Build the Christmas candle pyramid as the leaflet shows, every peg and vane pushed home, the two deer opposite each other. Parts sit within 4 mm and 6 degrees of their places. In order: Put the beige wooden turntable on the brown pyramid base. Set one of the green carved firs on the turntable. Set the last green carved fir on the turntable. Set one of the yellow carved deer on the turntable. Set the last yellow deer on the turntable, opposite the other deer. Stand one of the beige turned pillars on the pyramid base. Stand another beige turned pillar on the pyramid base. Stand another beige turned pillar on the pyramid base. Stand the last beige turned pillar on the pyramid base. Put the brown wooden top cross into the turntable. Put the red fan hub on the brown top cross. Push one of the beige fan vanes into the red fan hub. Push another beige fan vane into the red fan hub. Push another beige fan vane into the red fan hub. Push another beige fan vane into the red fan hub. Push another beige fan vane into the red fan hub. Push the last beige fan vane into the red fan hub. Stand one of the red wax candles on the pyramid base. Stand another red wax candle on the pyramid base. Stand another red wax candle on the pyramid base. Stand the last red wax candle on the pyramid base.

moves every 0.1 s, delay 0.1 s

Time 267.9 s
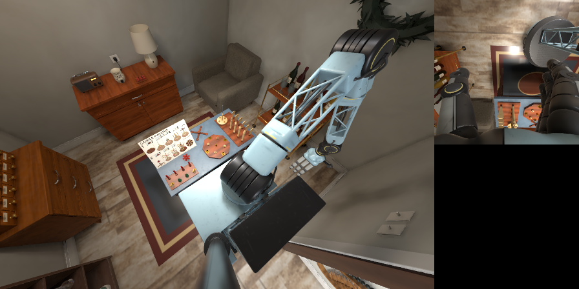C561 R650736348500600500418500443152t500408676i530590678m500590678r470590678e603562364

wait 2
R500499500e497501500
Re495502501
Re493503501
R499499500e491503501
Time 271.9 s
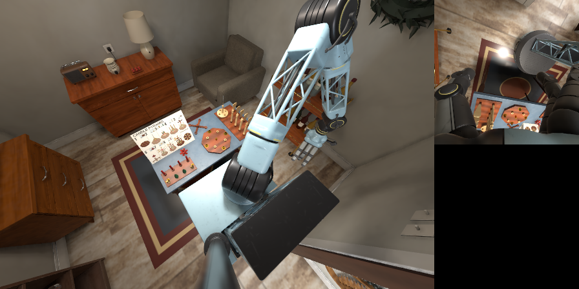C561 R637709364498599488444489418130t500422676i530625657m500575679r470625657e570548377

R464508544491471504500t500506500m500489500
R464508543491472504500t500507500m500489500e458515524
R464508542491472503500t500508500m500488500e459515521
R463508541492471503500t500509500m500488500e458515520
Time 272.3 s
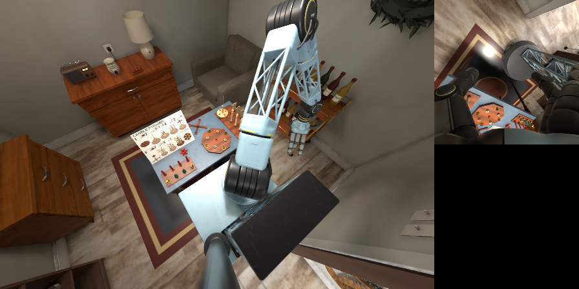C561 R622712381500597475483475405111t500428676i530625657m500562678r470625657e552554389

R462508542492471504500t500509500m500488500e458516519
R463508542491471504500t500509500m500488500e459517517
R463508541491472503500t500509500m500495500e460518515
R462508541491472503500t500509500m500495500
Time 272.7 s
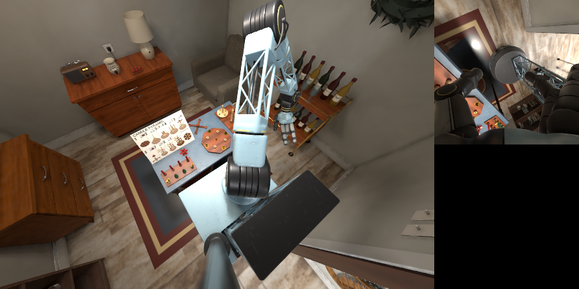C561 R607715399508593464524463410087t500438676i530625657m500548678r470625657e535560397

R462508541491471504500t500509500m500497500
R463507542491471504500t500509500
R463507542491472504500t500510500
R462507543491472504500t500502500m500495500
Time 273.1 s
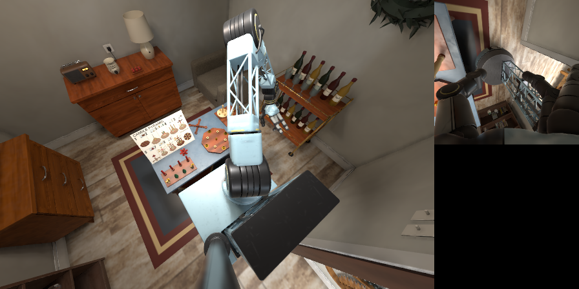C561 R592718416520588458559455433073t500447676i530625657m500544678r470625657e519567401

R462507543492471504500t500509499i500497503m500482497r500497503
R462506543492471504500t500502500i500500499m500500501r500500499e474516504
R463505543492471503500t500503500i500500499m500504501r500500499e477515503
R463505543492472503500t500501500i500502498r500502498
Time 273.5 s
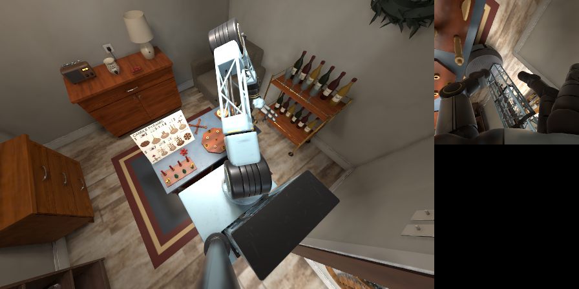C561 R576721433533585458583453469055t500454676i530623659m500533677r470623659e507574404

R463505543492472504500
R463505543492471504500
R463505542491471503500
R462506542491471503500
